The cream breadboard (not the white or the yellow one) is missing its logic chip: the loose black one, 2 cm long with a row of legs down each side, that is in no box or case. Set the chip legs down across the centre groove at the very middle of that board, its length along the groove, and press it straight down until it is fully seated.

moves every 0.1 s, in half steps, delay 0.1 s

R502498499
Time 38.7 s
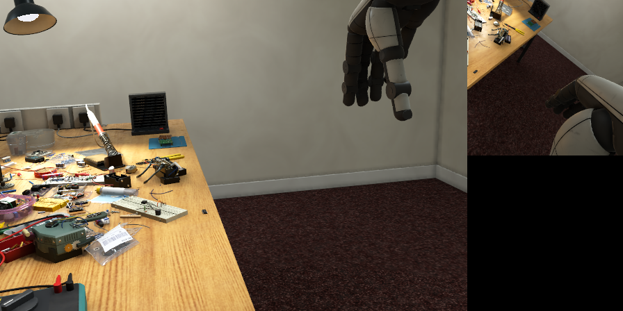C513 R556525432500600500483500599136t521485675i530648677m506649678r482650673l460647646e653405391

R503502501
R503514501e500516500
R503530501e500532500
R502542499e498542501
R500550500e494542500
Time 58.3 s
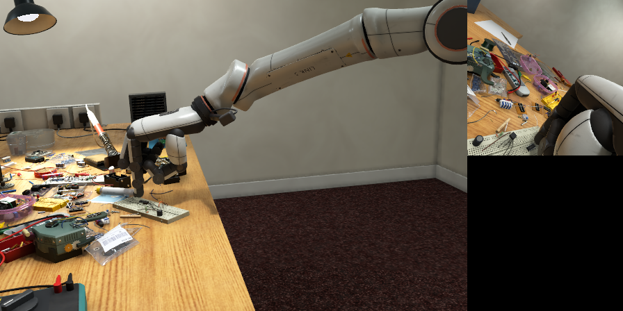C513 R452572483465594497407465492000t530563614i525567676m509562605r486557594l468555585e590501439

R503510497500498500500
hold
hold
hold
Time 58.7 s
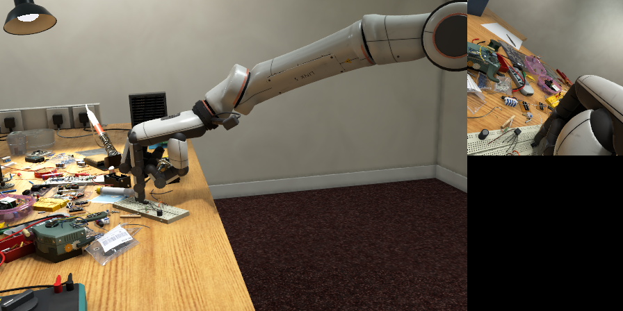C513 R453574483466594496407465490000t530563614i525567676m509562605r486557594l468555585e590502439

R506500492500504500500i500502501
R510500486500506500500
R511498482500508500500
R513498481500508500500
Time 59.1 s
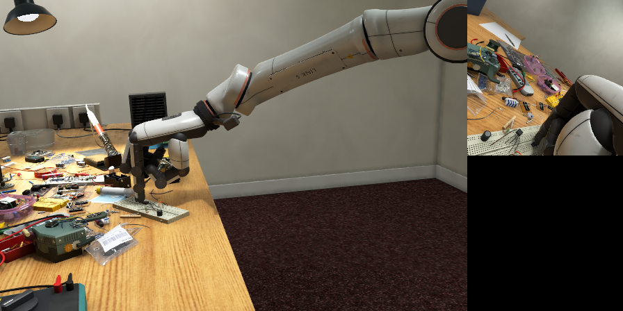C513 R454574481465594497407465493000t530563614i525569677m509562605r486557594l468555585e591496437

R515500480502508499500
R513498481502508499500i500499500
R513498481500508500500
R511500484499506498500
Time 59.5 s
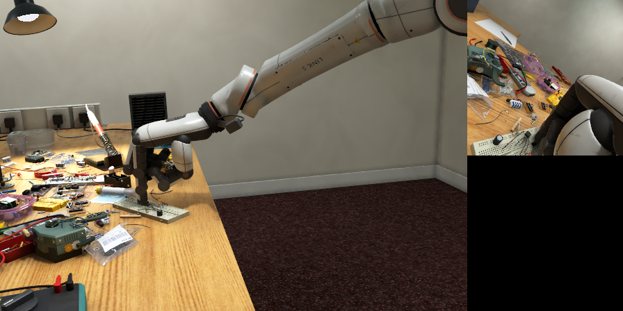C513 R456574478465594499406465499000t530563614i524569677m509562605r486557594l468555585e593487433

R509500491499504498500
R505498496
R502494499i499501500
R502488499
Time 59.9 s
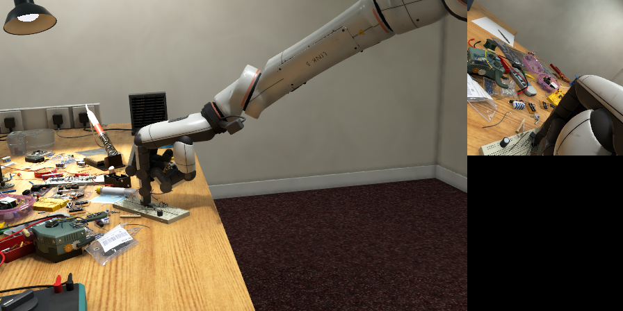C513 R457573476465594500406465502000t530563614i525567677m509562605r486557594l468555585e593485432

R501482502
R501476504
R501482504
Ri500502501
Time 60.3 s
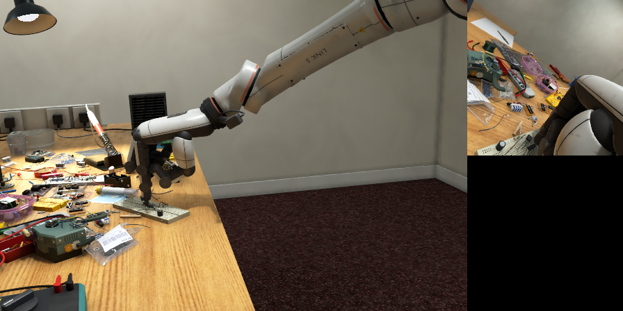C513 R457570477466594500406466502000t530562614i525566676m509562605r486557594l468555585e594485432

hold
hold
R503504497
R504512494503500501500
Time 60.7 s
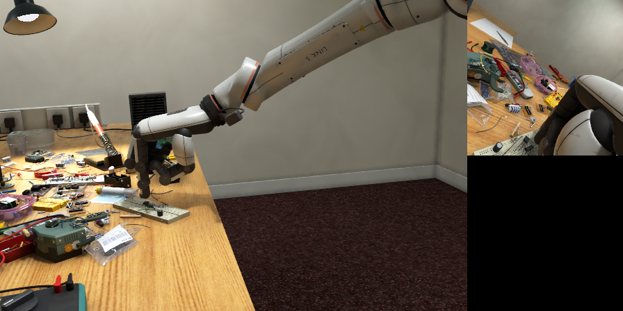C513 R457570477466594500406466502000t530563614i525568677m509562605r486557594l468555585e594485433

R504516494
R503514497
R504514499
R504512499
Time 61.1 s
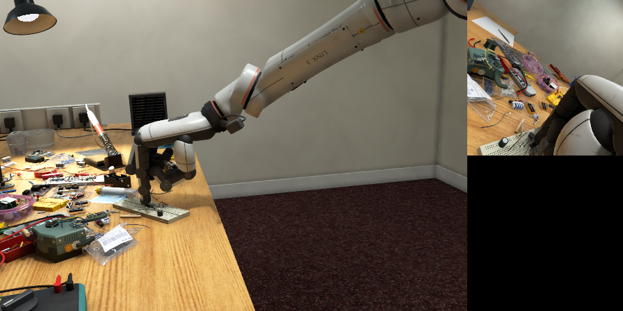C513 R457574477465594501406465501000t530563614i525568677m509562605r486557594l468555585e593485432

R504518499
R503522497
R505528496i499501500
R505532496
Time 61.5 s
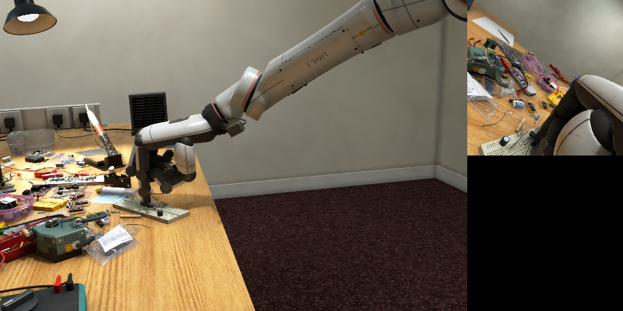C513 R457574477464593501407464502000t530563614i525567677m509562605r486557594l468555585e593486433

Ri499500500
R506532498i500499500
Ri500498500
Ri500501500
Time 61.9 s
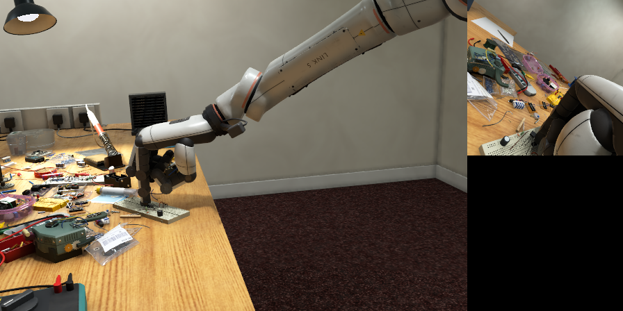C513 R457574476464593501407464502000t530563614i524568677m509562605r486557594l468555585e593486433

hold
R504526499i500498499
R504520499i499500500
R504514499i500498500
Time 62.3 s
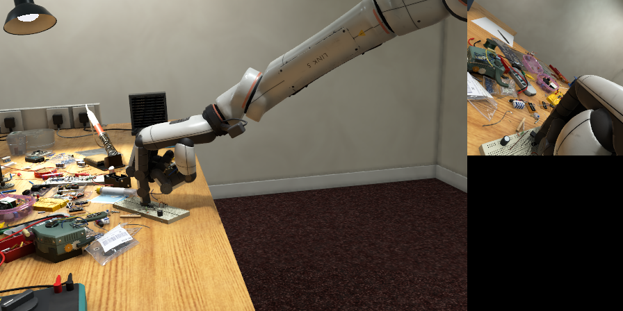C513 R457574477464593501407464502000t530563614i524568676m509562605r486557594l468555585e593486433

R504508499
R504500499
R504492499
R504480501i500500499
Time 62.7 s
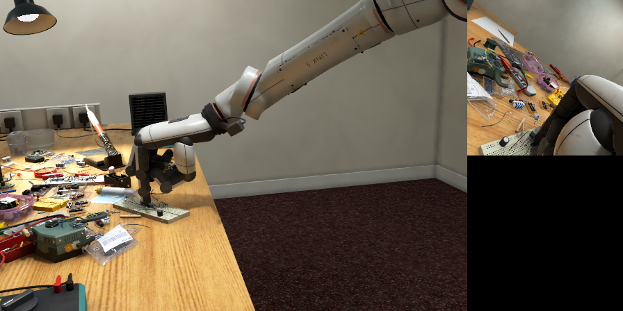C513 R457574477465594501406465502000t530563614i525567677m509562605r486557594l468555585e593485432

R503466503i500501500
R506446511
R508436516
R510430522
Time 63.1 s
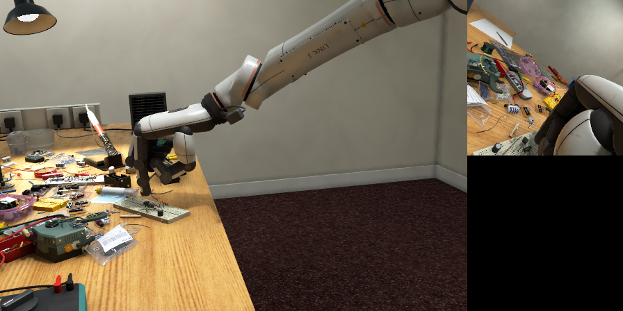C513 R458566478465594501406465502000t530563614i525568677m509562605r486557594l468555585e595482432

R509430520
R507446515
R505466509
R504484505
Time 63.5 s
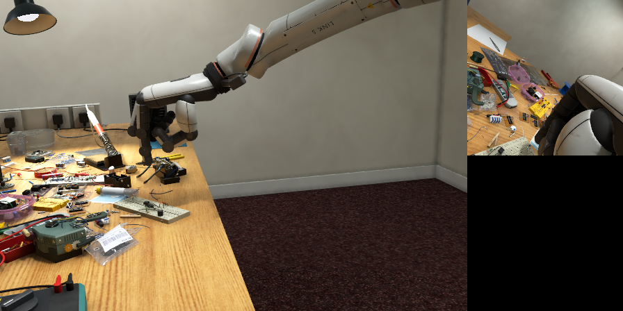C513 R459553482465594501406465501000t530563614i525568677m509562605r486557594l468555585e597479433

R503492501
hold
R501498497500500500500
hold
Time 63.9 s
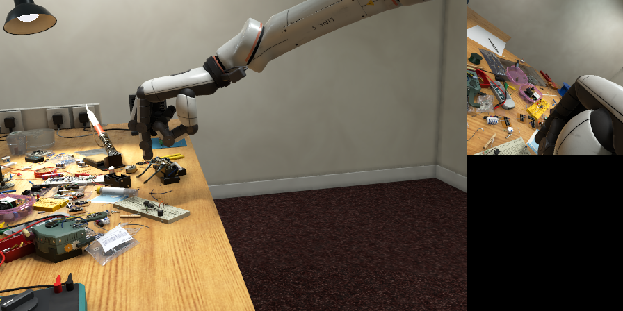C513 R459552483465594501406465502000t530563614i525568677m509562605r486557594l468555585e597479433

hold
hold
hold
R504496499
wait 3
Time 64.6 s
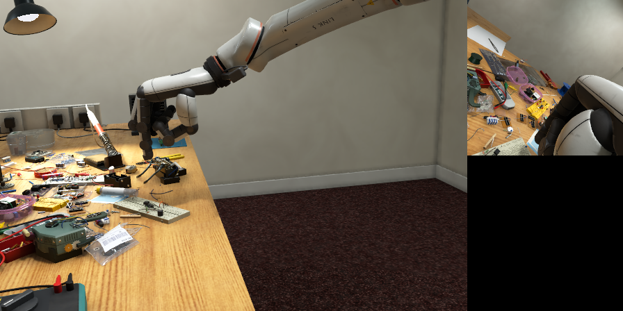C513 R459552483465594501406465502000t530563614i525568677m509562605r486557594l468555585e598479433

hold
hold
hold
hold
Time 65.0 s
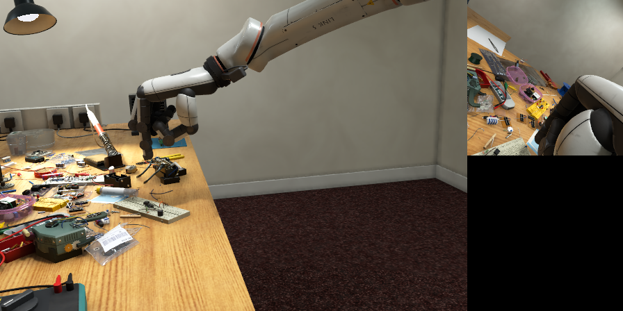C513 R459552483465594501406465502000t530563614i525568677m509562605r486557594l468555585e598479433

hold
hold
hold
hold
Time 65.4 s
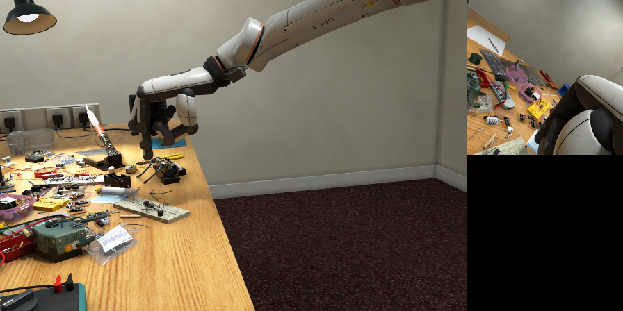C513 R459552483465594501406465502000t530563614i525568677m509562605r486557594l468555585e598479433

done
